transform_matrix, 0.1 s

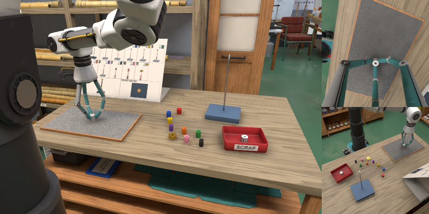R 549 130 793, 0 0 -100, 94 -34 0, 16, tips 0 -14 199, 14 8 199, -12 7 199. Camera -212 -249 1210, 89 12 -43, 13 -99 -2
matrix: 0.343 0.939 -0.001 0.549 0.939 -0.343 -0.004 0.130 -0.004 0.000 -1.000 0.793; gripper: 0.016; thumb: 0.000 -0.014 0.199; index: 0.014 0.008 0.199; middle: -0.012 0.007 0.199

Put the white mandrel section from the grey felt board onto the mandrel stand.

matrix: 0.343 0.939 -0.002 0.549 0.939 -0.343 -0.004 0.131 -0.005 0.000 -1.000 0.794; gripper: 0.000; thumb: 0.000 0.000 0.194; index: -0.006 -0.003 0.191; middle: 0.006 -0.003 0.191
